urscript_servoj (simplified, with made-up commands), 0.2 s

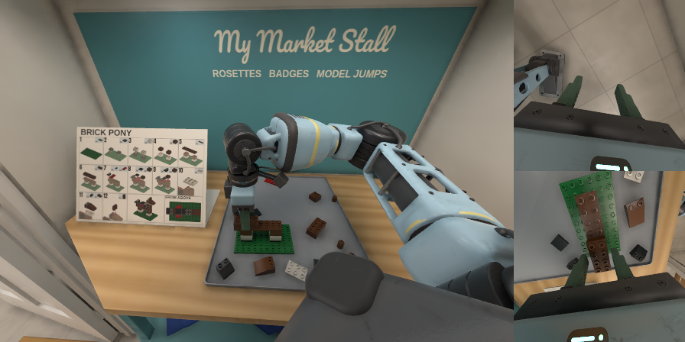R joints 131 59 -91 119 -81 95 16, 442 -272 947, -1 -1 -100, -70 71 0, 42. L joints 22 16 -69 27 -134 22 -155, -33 294 260, -32 0 -95, 1 100 0, 60. Torso joints 361. Base. Head -45 31. Camera 194 -64 1285, 61 -61 -52, -71 -71 0
right: servoj([2.2877, 1.0270, -1.5927, 2.0760, -1.4162, 1.6587, 0.2754])
right: rq_move(157)
left: servoj([0.3880, 0.2739, -1.2030, 0.4625, -2.3412, 0.3765, -2.7081])
left: rq_move(115)
set_torso([0.361])
set_base([0.000, 0.000, 0.0000])
set_head([-0.7843, 0.5419])

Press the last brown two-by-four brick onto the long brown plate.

right: servoj([2.3198, 1.1142, -1.5511, 2.1194, -1.3730, 1.7175, 0.1277])
left: servoj([0.3865, 0.2756, -1.2037, 0.4681, -2.3507, 0.3783, -2.6972])
set_base([0.000, 0.000, -0.0001])
